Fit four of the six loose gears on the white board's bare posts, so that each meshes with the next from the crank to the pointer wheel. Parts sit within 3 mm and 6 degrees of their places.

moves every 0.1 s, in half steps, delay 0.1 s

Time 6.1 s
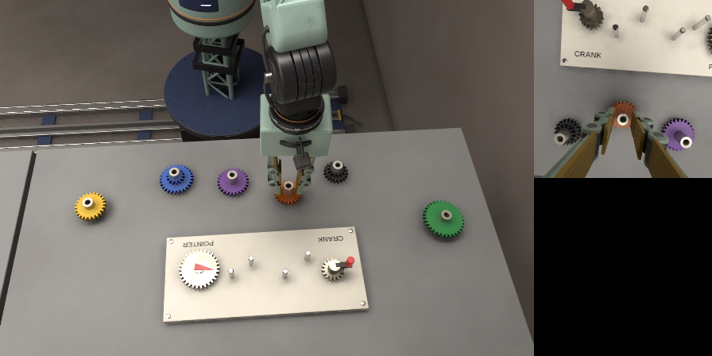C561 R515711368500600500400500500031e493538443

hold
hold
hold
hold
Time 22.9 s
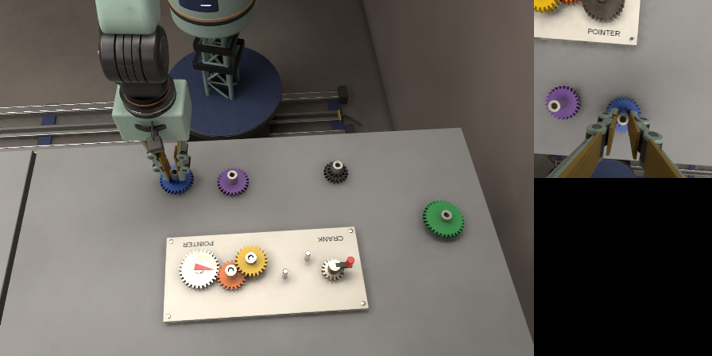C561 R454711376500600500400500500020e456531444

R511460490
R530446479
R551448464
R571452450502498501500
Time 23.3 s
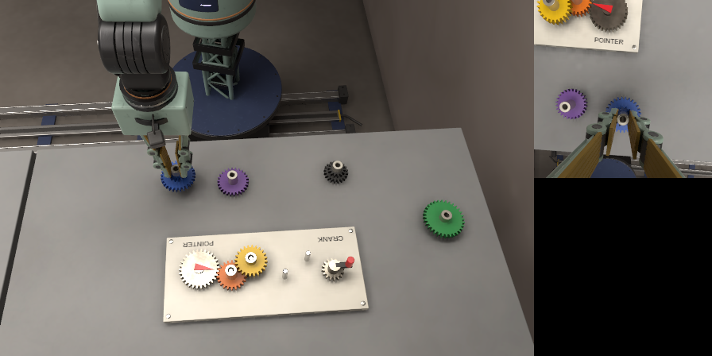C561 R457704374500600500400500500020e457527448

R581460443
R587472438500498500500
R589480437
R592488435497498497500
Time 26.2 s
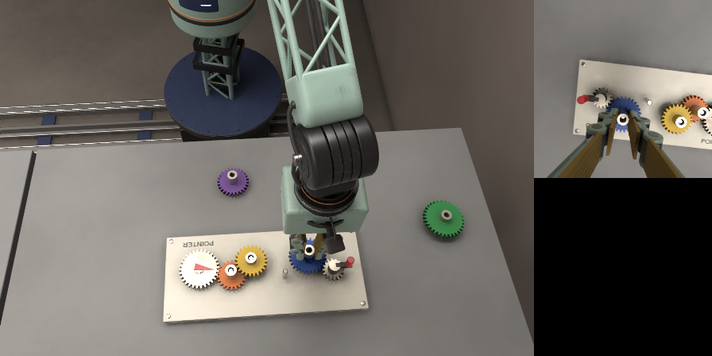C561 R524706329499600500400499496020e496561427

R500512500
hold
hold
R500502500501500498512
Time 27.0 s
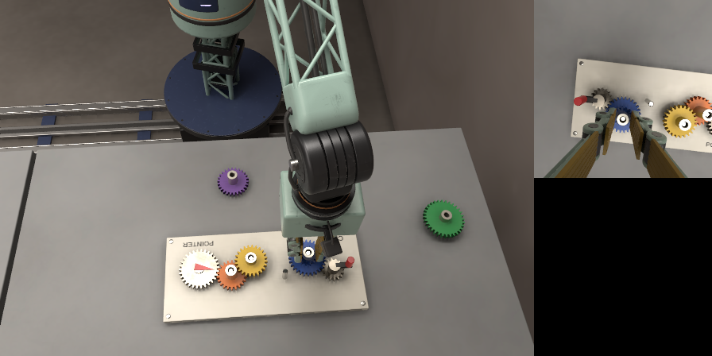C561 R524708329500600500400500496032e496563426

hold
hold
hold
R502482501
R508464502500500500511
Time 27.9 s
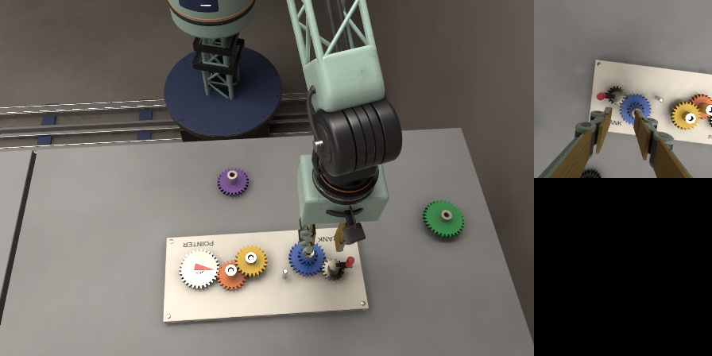C561 R533699332500600500400500495044e499558430

R597488526500496500500
R596494527
R595498525502498501500
R595502525
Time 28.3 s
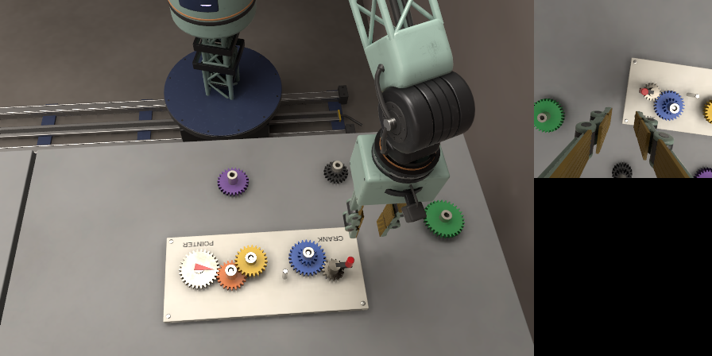C561 R554697338499600500400499493044e511558434

R595506525501498498500
R594506527
R595508525501496498500
R595514525
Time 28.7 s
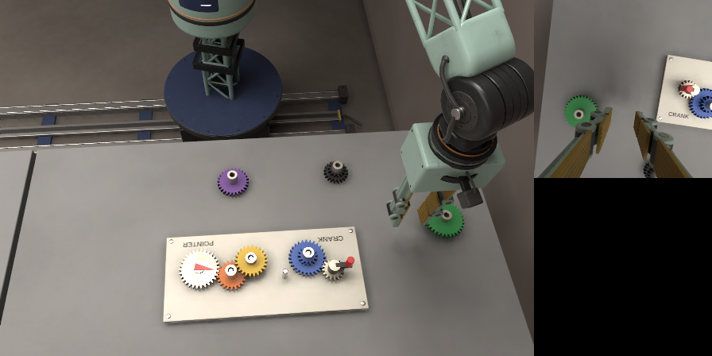C561 R575698344499600500400499492044e523562438

R587518523
R575516522499498498500
R558514515
R539512510
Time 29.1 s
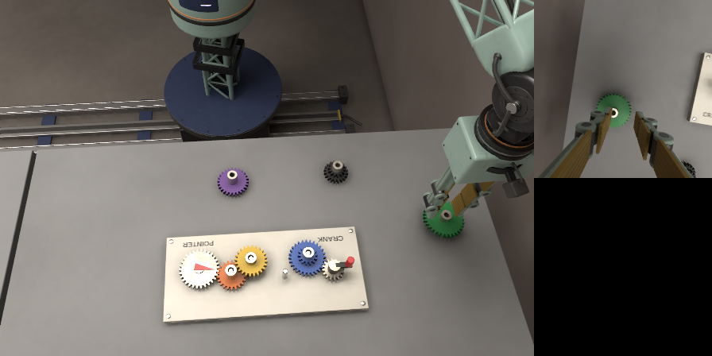C561 R593701350499600500401499490044e535568440

R517506505
hold
hold
hold
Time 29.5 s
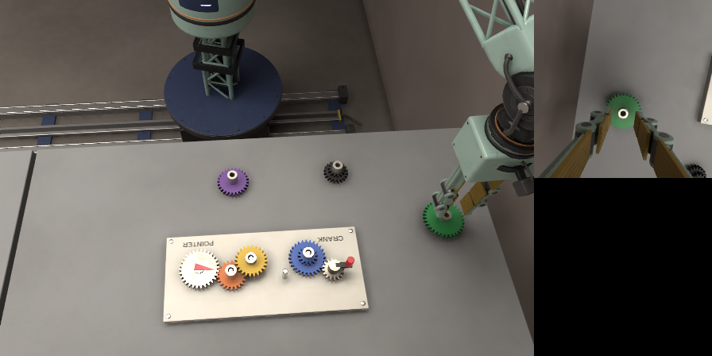C561 R596702351499600500401499490044e538570441

R500514500501500498500
R500530500501500498494
R501538498
R501534498501500498488
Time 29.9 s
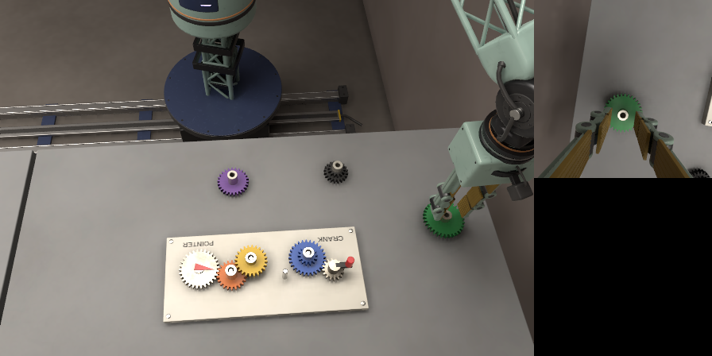C561 R596707351500600501401500490042e537571440

R500524500
R500514500
R500504500
hold
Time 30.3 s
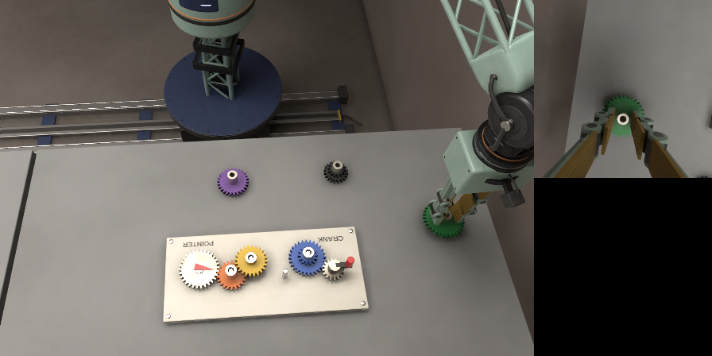C561 R596711351501600501401501490032e538574439

R500500500
R500498500498500499468
R500500500
hold
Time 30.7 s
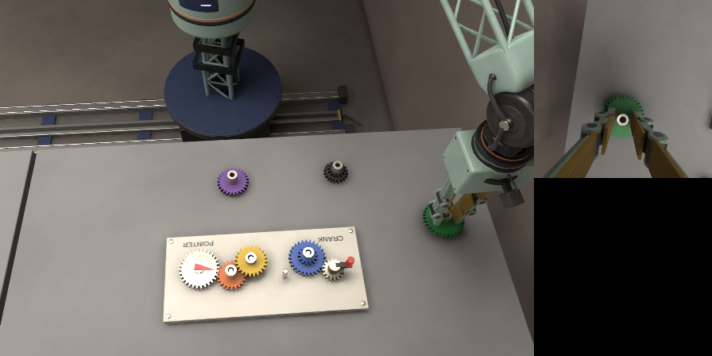C561 R596711351501600500401501490032e538574439

hold
hold
hold
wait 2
R496482499
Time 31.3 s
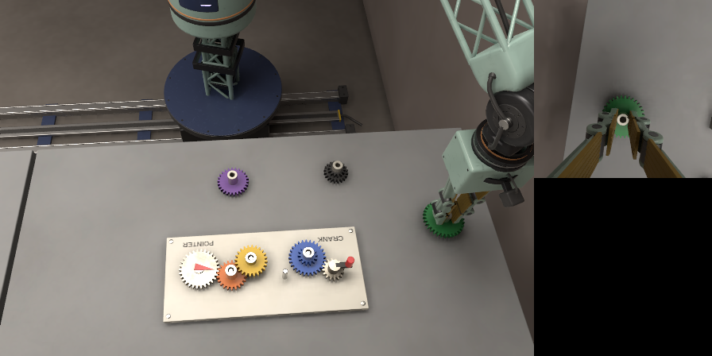C561 R596711351501600500401501490020e538573439

R488462497
R468446489
R447446482502500501500
R426448474
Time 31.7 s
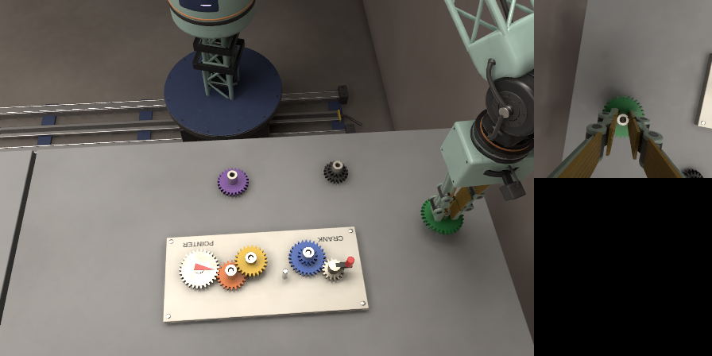C561 R591703349501600499401501489020e535569440

R413450471502502501500
R407460467
R405466469501502502500
R403476466
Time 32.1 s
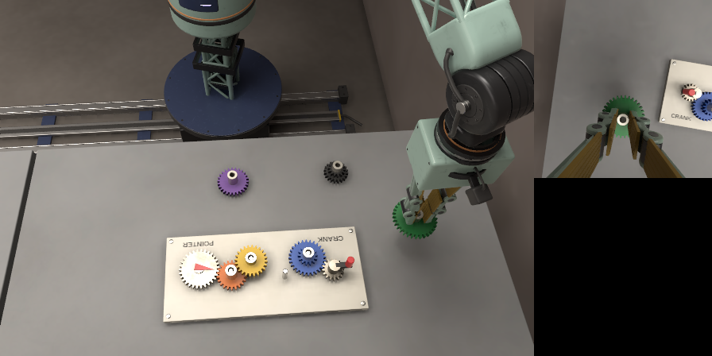C561 R572693342502600500400502490020e523561438

R401478466499502502500
R401482466
R401488468499502502500
R399494467
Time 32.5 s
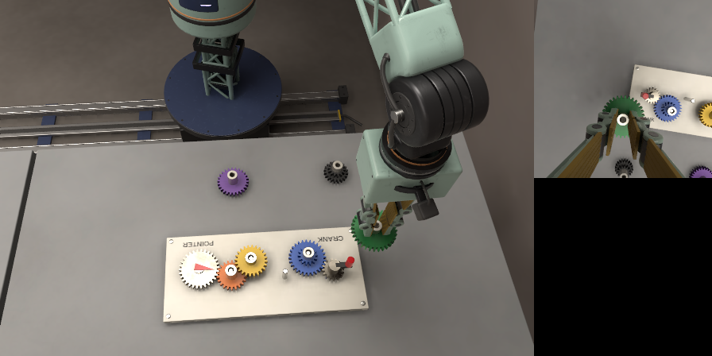C561 R550688334502600500400502492020e510557435

R400498465501502502500
R401504466
R401512466499502502500
R411522470
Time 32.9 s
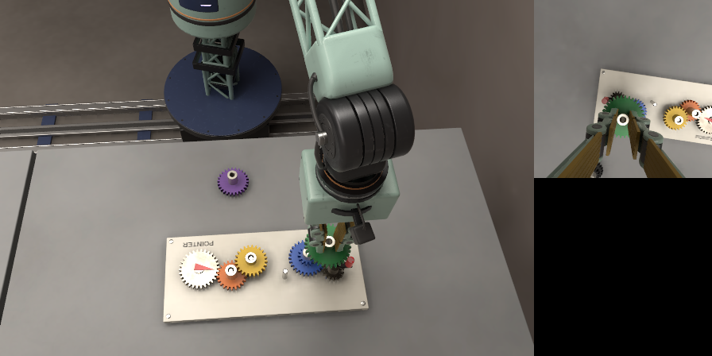C561 R528689326501600501400501493020e498558430

R424528474498502501500
R447528482
R468524489
R486514496
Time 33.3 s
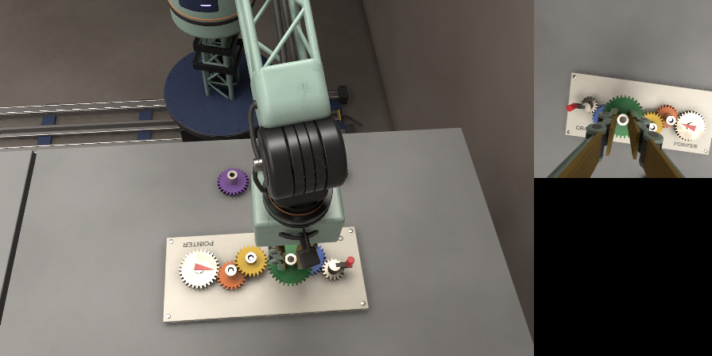C561 R513694320502600501400502494020e489561425

hold
hold
hold
R500508500499502502500
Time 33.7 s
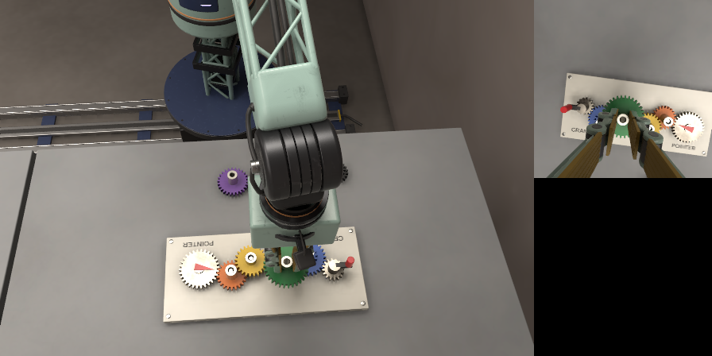C561 R512696320501600500400501494020e488562425

R500512500
R501518498
R500520500
R502524501
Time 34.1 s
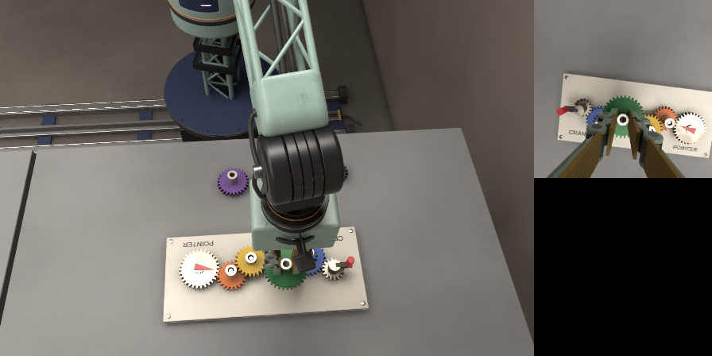C561 R512699320500600500400500495020e489563424

R500526500
R500526500
R500524500
R500520500
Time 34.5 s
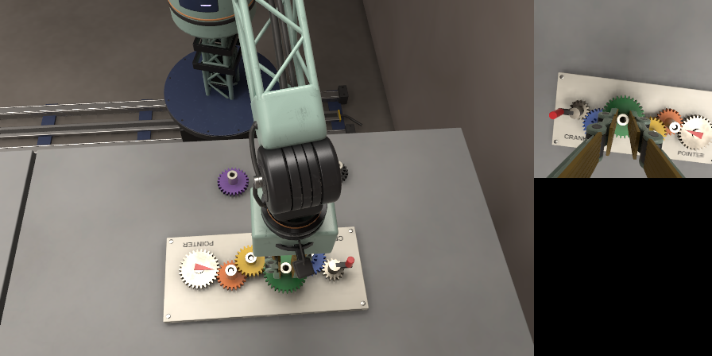C561 R512705320500600500400500495020e489566423

R500518500
R500512500
R500504500
hold
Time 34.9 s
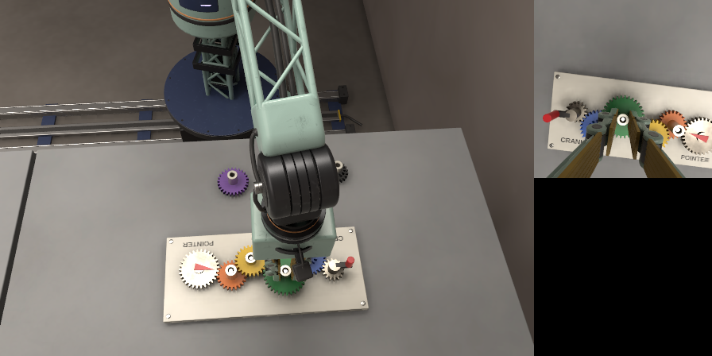C561 R512708320500600500400500495020e489568422

hold
R500500500500502500512
hold
hold
hold
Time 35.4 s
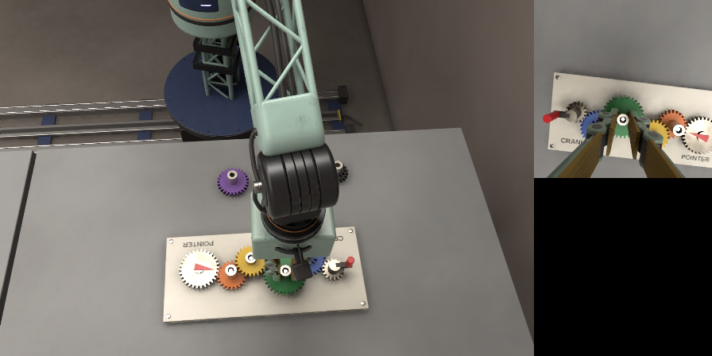C561 R512708320500600500400500496021e489568422

hold
hold
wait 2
R500480500
R500456500500500500517
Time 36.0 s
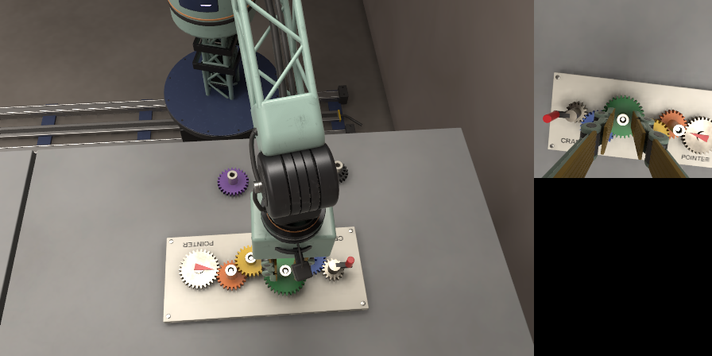C561 R512708320500600500400500496033e489568422

R501430504
R499420510502500501537
R499412520
R498414531
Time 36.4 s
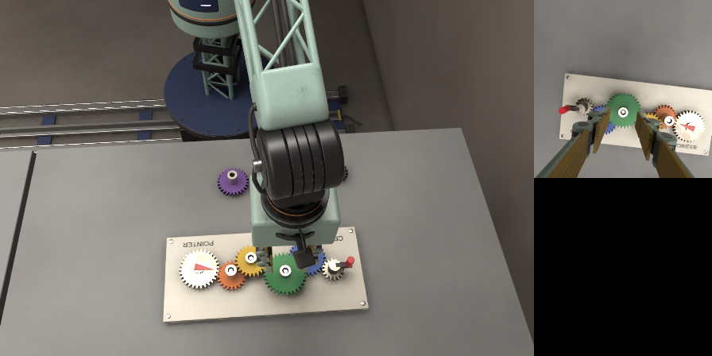C561 R512694321500600499400500496057e489560426

R499430537
R500450533
R499476518
hold
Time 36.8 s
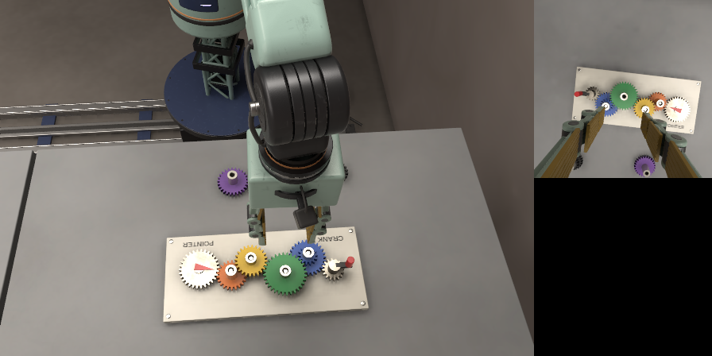C561 R512679328500600499400500496070e487547434

hold
hold
hold
hold
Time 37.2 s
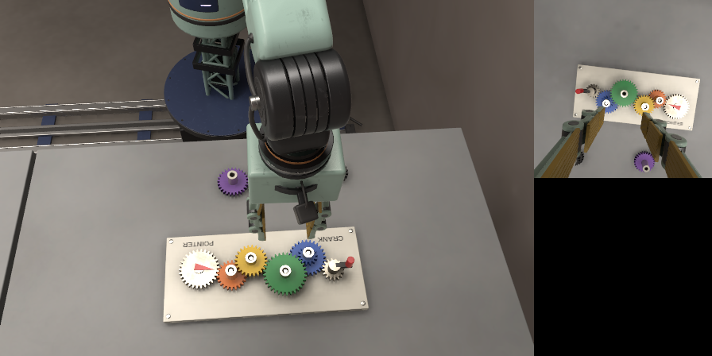C561 R512678329500600500400500496070e487547434

hold
hold
hold
hold
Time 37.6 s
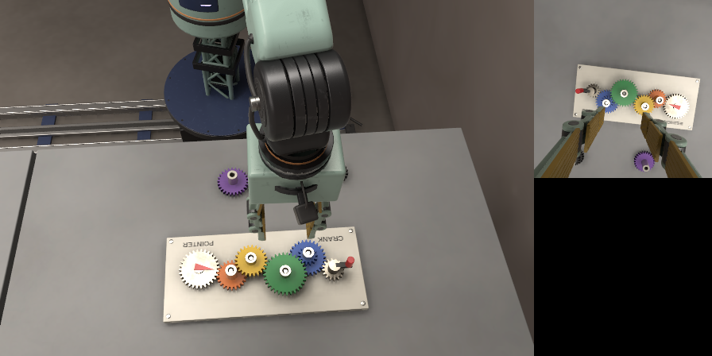C561 R512678329500600500400500496070e487547434

hold
hold
hold
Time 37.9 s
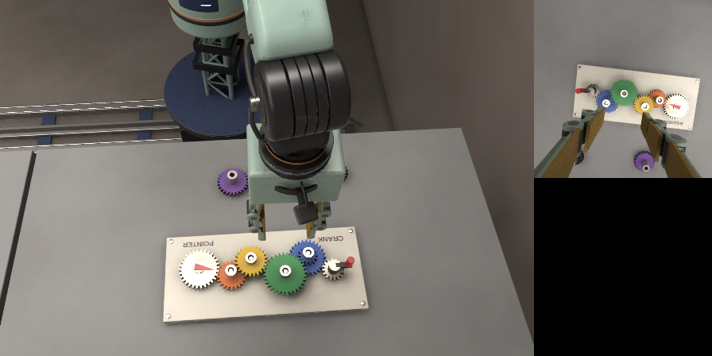C561 R512678329500600500400500496070e487547434

hold
hold
hold
hold
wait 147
done
